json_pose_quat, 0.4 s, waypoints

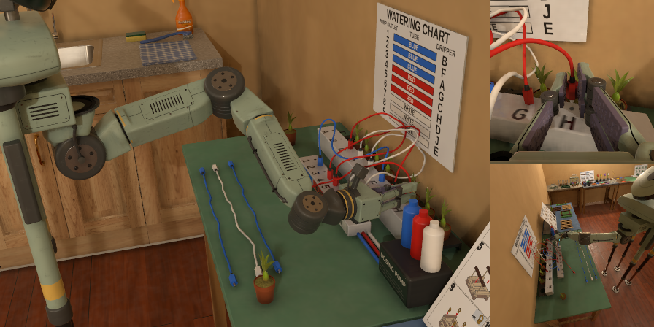R 858 -357 108, 100 0 -7, 0 -100 0, 13. Base. Camera 133 -1215 720, 34 83 -44, 91 -41 -6
{"arm": {"position": [0.858, -0.357, 0.108], "rotation": [0.001, -0.731, 0.000, -0.683], "gripper": 0.013}, "base": [0.000, 0.000, 0.000]}

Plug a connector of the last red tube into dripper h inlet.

{"arm": {"position": [0.858, -0.357, 0.096], "rotation": [0.001, -0.731, -0.001, -0.682], "gripper": 0.000}}
